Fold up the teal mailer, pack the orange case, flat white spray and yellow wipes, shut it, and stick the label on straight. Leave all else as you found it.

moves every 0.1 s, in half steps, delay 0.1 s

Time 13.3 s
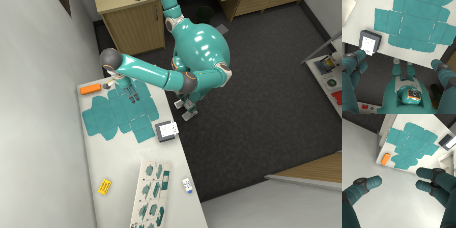C573 R425646456488588453581481444053t500464633i512535635m488535635e477648512 L450679337500600500446500584112t500565646i512436647m488436647e516655333

R494522473468462495500e479530525
R495520471463462496500e477532526
R495516471459462497500e476536528
R495510471453464497500e476538528
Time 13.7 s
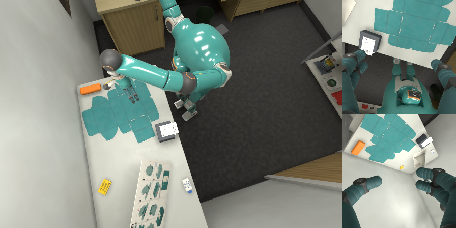C573 R425650449508572431592468477053t500464633i512535635m488535635e472655518 L449679337500600500446500584112t500565646i512436647m488436647e516655333

R493506470448466497500e474544527
R490500473444470498500e472548526
R485496476438474496500e472552526
R479492480434482495500e470554526
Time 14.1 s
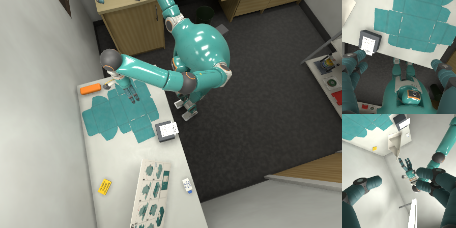C573 R423650442528536411592463514053t500464633i512535635m488535635e465665523 L449679337500600500446500584112t500565646i512436647m488436647e516655333

R470490488433488492500e471558524
R458490492432496490500e468560519
R442494495429504486500e467564516
R431502498432512481500e466568512
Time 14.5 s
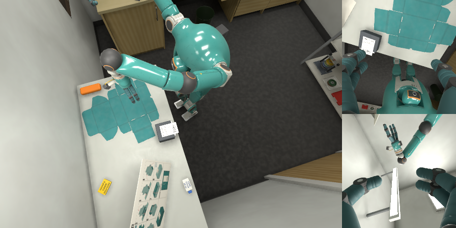C573 R415646440533485407588470536053t500464633i512535635m488535635e459678528 L449679337500600500446500584112t500565646i512436647m488436647e516655333

R417514502437520474500e468570508
R407530500443526470500e469570504
R398552495451530464500e469568498
R394574488462534457500e470570494
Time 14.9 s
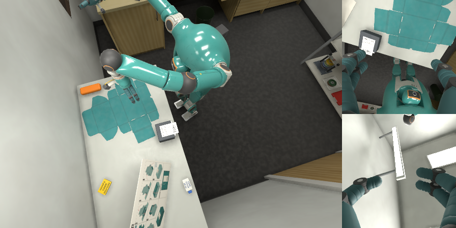C573 R394651441508441420588466534053t500464633i512535635m488535635e452693528 L450679337500600500446500584112t500565646i512436647m488436647e516655333

R393606479472534451500e473576491
R404630465482532446500e477574488
R421656448495528441500e477572482
R444674428506520439500e480570478
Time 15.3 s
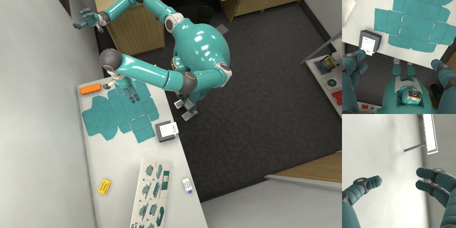C573 R372679433464436432574436521053t500464633i512535635m488535635e446710525 L449679337500600500446500584112t500565646i512436647m488436647e516655333

R472692408517510438500e480570472
R507704391525500439500e480568466
R546710370533486439500e480568459
R579702354541470446500e477562448
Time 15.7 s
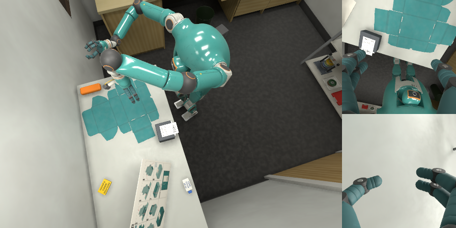C573 R371724409442472424537407506053t500464633i512535635m488535635e441726517 L449679337500600500446500584112t500565646i512436647m488436647e516655333

R589668355546460458500e472544438
R571618378544456475500e467518436
R541584408542460487500e466498438
R521566431543464491500
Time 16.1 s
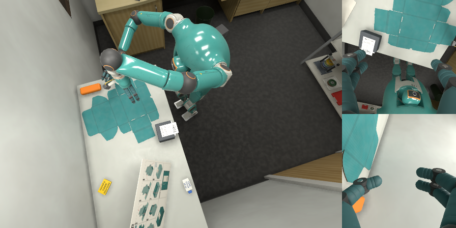C573 R387755381466511407518403482053t500464633i512535635m488535635e435733503 L449680337500600500446500584112t500565646i512436647m488436647e515655333

R512552445544466496500
R512554458546470496500
R511546468545472498500
R508538477545474498500
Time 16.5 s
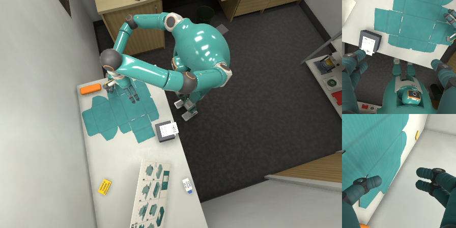C573 R391766371486538409522411459053t500464633i512535635m488535635e430730493 L449679337500600500446500584112t500565646i512436647m488436647e516655333

R504534487543478498500
R501526496542480500500
R499518504542482500500
R497510509542486500500
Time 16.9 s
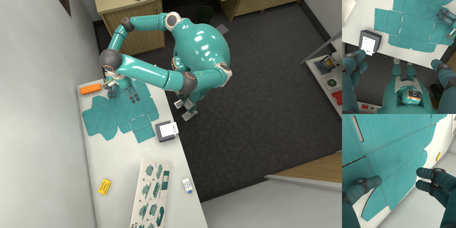C573 R392774370502568427531430435053t500464633i512535635m488535635e425721477 L449679337500600500446500584112t500565646i512436647m488436647e516655333

R496504513540488501500
R492496518537488502500
R490490522535490501500
R490484522534494501500
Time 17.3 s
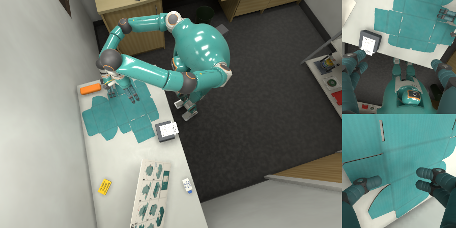C573 R391774374507586450538451421053t500464633i512535635m488535635e423714467 L449679337500600500446500584112t500565646i512436647m488436647e516655333

R490480524533496503500
R490478522528496503500
R490476522527498503500
R490474522525498502500
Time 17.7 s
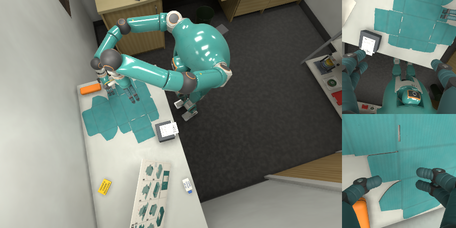C573 R388769380507595470541470414053t500464633i512535635m488535635e423707460 L449679337500600500446500584112t500565646i512436647m488436647e516655333

R494474519521498501500
R494478517518500502500
R495480515514500503500
R496482513512500502500
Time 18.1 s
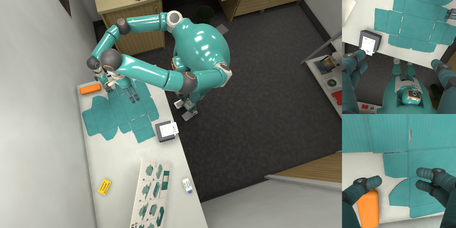C573 R387764384505598484542483411053t500464633i512535635m488535635e424703456 L449679337500600500446500584112t500565646i512436647m488436647e516655333

R495486509510500501500
R498490506506500500500e502486488
hold
R499498502
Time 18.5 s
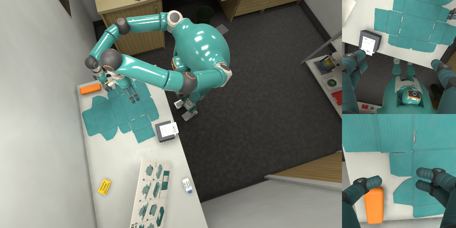C573 R387762385505599488542487410053t500464633i512535635m488535635e425700454 L449679337500600500446500584112t500565646i512436647m488436647e516655333

hold
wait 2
L500500500
L497504503502502501500
L490510509508502503500
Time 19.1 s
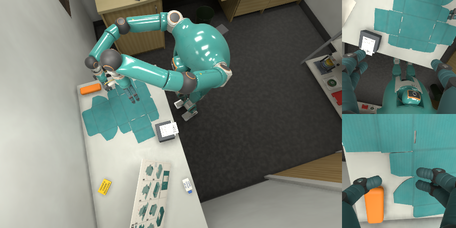C573 R387762385505599488542487410053t500464633i512535635m488535635e424701454 L449679337500600500446500584112t500565646i512436647m488436647e516655333

L486516516511504504500
L482520521515506507500
R500500500502500501500 L478524526520506509500e501508485
L473526535525508508500e499512489
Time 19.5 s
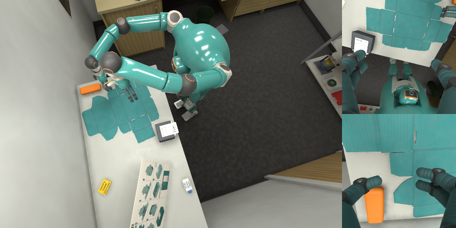C573 R386762385505599488542487410053t500464633i512535635m488535635e425701454 L446683341496599510449490586112t500565646i512436647m488436647e515658330

L471528543530508510500e495518484
L468532550537506510500e495526477
L468522557540504513500e498526474
L469520561544502513500e501530473
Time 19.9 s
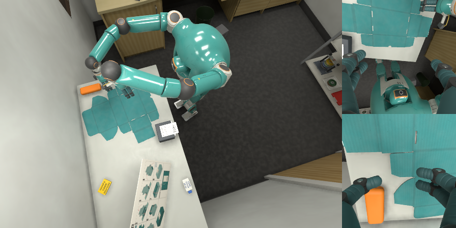C573 R386762385505599489542488410053t500464633i512535635m488535635e425700454 L439689352490594534455465583112t500565646i512436647m488436647e514663326

L470516564551500511500e499532472
L468506563556496510500e501534471
L467498561560490510500e503540465
L467488554563484507500e506542464
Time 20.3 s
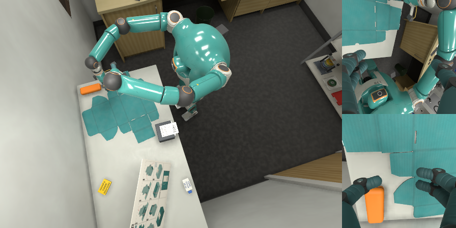C573 R387762385505599489542488410053t500464633i512535635m488535635e424701454 L432691367482573566458433562112t500565646i512436647m488436647e514670320

L464482545566480503500e507544467
L458476530570474498500e507548467
L456474512571468495500e510550465
L451480496572464488500e512552466
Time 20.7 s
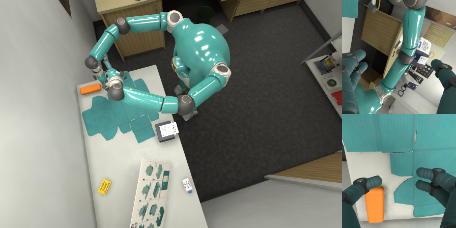C573 R387762385505599489542488410053t500464633i512535635m488535635e424700454 L425686376470538588453414521112t500565646i512436647m488436647e515677315

L446486478570460481500e512552470
L443506464568458474500e510556472
L443522457565456471500e510554476
L443550456559458463500e507556479
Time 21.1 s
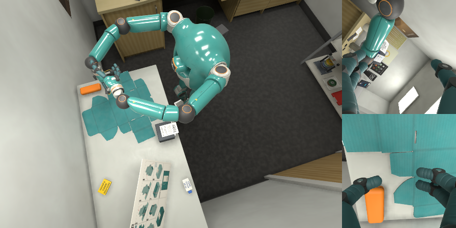C573 R386762385505599489542488410053t500464633i512535635m488535635e425700454 L412682372446497584445426462112t500565646i512436647m488436647e517688308

L449568457552460458500e505554485
L456598466546462450500e504558489
L468612483539466446500e502554494
L480636497531470439500e496552501
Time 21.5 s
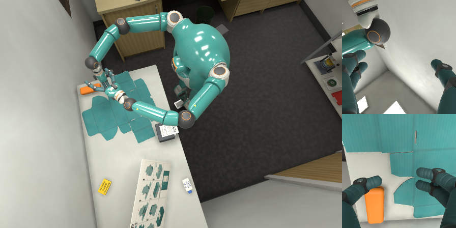C573 R387762385505599489542488410053t500464633i512535635m488535635e424701454 L400697362420490560446468422112t500565646i512436647m488436647e518700305

L492648512522476434500e492548506
L504646518517482432500e488540511
L514640520510486432500e485530514
L521624511504486432500e482516517
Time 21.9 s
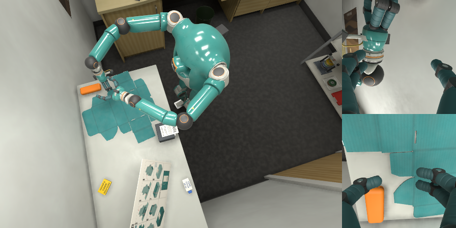C573 R386762385505599489542488410053t500464633i512535635m488535635e424701454 L399733364414527544458512410112t500565646i512436647m488436647e516712307

L525608500499486434500e478504520
L524586485495486439500e477492520
L526572473493482441500e475484523
L525556462491478446500
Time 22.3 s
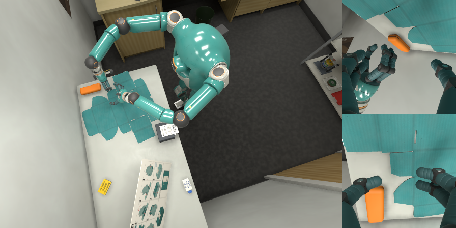C573 R387762385505599489542488410053t500464633i512535635m488535635e424701454 L405757363432565535478528406112t500565646i512436647m488436647e511712311

L524534455489478452500
L527526452488476454500
L525510449489474458500
L527500452489476463500
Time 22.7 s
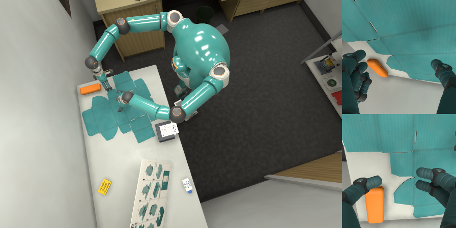C573 R387762385505599489542488410053t500464633i512535635m488535635e425701454 L411765352456588519505523403112t500565646i512436647m488436647e507706316

L529492457488476466500
L527488463489478469500
L525486468491480472500
L526484473493482477500
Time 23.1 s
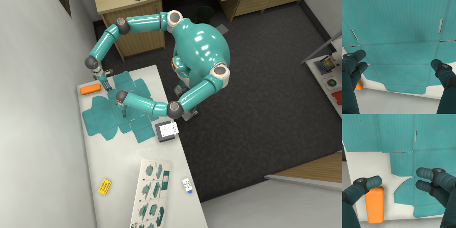C573 R387762385505599489542488410053t500464633i512535635m488535635e425700454 L417764344474596507524514404112t500565646i512436647m488436647e504702319

L522480478494484481500
L521484482493486483500
L517486487494488485500
L512488489497492491500
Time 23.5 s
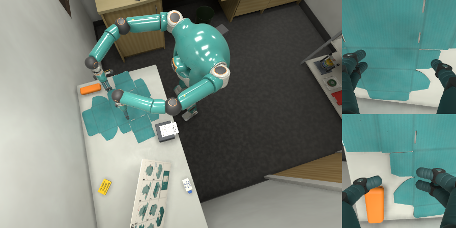C573 R387762385505599489542488410053t500464633i512535635m488535635e425700454 L423760339489599500537504407112t500565646i512436647m488436647e502699323

L508492494498494493500
L506496496
hold
hold
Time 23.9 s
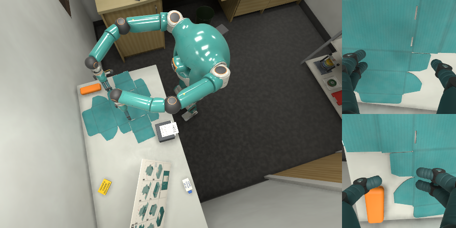C573 R387762385505599489542488410053t500464633i512535635m488535635e425701454 L425758337495600498542500409112t500565646i512436647m488436647e501697324

hold
R501534496 L498538499
R501568490502500501500 L499576497
R502586488504500501500 L501592496
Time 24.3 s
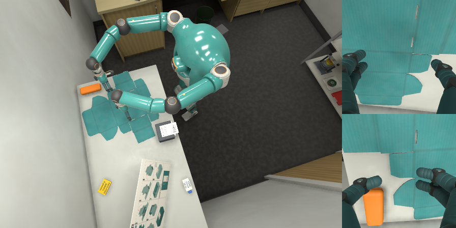C573 R387770385505599490542489410053t500464633i512535635m488535635e425705452 L425767337495600498542500409112t500565646i512436647m488436647e501702324

R502576488504500501500 L499584496e495540503
R503562492 L499574497500500500500e493534508
R501548496 L500560500
R501532498 L500542500
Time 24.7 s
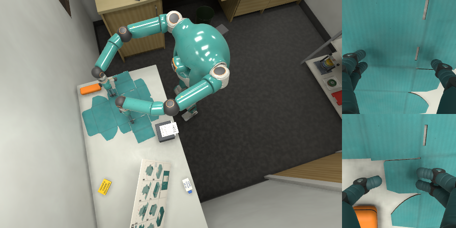C573 R387784383504600492542491410053t500464633i512535635m488535635e425712448 L425783336495600498542500409112t500565646i512436647m488436647e500711325

R501522498 L500526500
R498516499 L501528498
R498516499 L501534498
R499516497 L501536498
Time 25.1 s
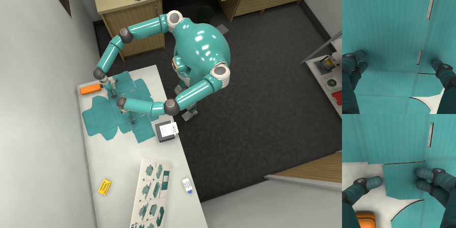C573 R387786383504600492542491410052t500465632i512535635m488535635e426714448 L425784336494600499542501409113t500566645i512436646m488436647e500712325

Rt500498502
hold
Rt500498503i500501500m500501500 Lt500498501
hold
R501512492t500498504 Lt500497501
R503510486i500501501m500501501
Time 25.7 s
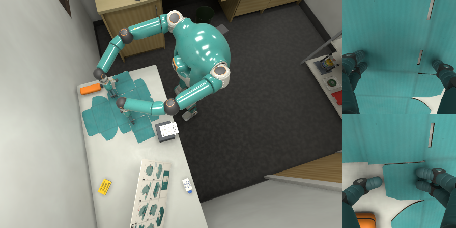C573 R387786383503600492542491409052t500465631i512535634m488535634e426714447 L425784337495600499542501409114t500567645i512436646m488436647e500712326

R505508480
R503506478
R503506478m500499500 Lt500496502i500501502
R503504480i500499500
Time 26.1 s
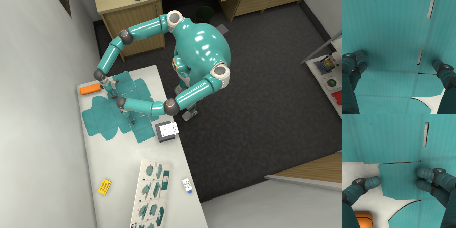C573 R388786381503600493541492409057t500462633i512536635m488536635e427714444 L425784337495600499542501409113t500567645i512436646m488436647e500712325

R501498485485498493500t500503502e495496515
R498492493475498487500t500505501
R497488497467498485500t500508500 Lt500495501
R497486497463500483500t500508499
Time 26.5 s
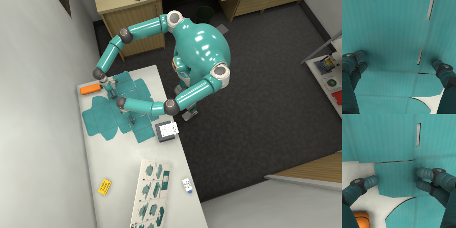C573 R388784380508598483541481411059t500459636i512535635m488535635e425714451 L425784336495600499542501409113t500566645i512436647m488436647e500712325

R497482497463500483500t500509499
R497478495467498485500t500510498
R503468486479498489500t500511497
R506462477
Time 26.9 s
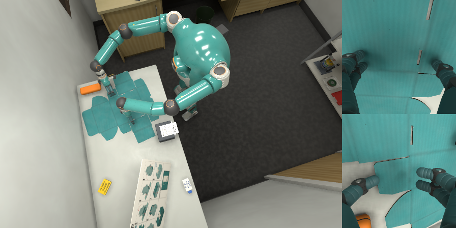C573 R388779381518590461537457418058t500460636i512535635m488535635e424716460 L425784336495600499542501409113t500566645i512435647m488436647e500712325

R513458462504498501500t500512496 Lt500495502
R516466459513498506500t500507499i500496496m500496496
R507494479511498506500t500503501i500495496m500495496
R492528512t500499502i500496496e499502502
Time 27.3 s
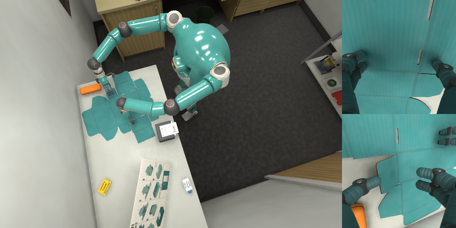C573 R389770377515593466539463416051t500464633i512533633m488533633e424711456 L425784336495600499542501409113t500566645i512435647m488436647e500712325

R484542528503500499500t500506499i500498500m500498500e497512516 Lt500495501i500502501
R483542530t500510496i500497500m500497500e498516518
R485542525502500501500t500510494i500496498m500496498 Lt500494501
R487536513t500506494i500495497m500495497
